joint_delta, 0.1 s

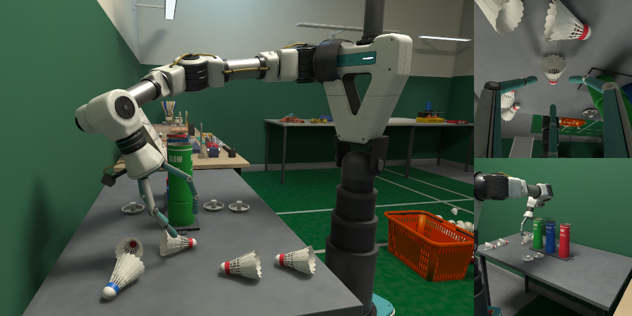R joints 89 26 -109 55 -65 91 -24, 562 -135 79, -43 9 -90, -61 -76 22, 78, tips 0 -45 200, 39 23 199, -39 23 199. Torso joints 317. Base. Camera 876 490 374, -61 -77 -20, -79 62 2

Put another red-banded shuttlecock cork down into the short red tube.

R487496498489497490493499t500501500i499499500m501499500 B500500500
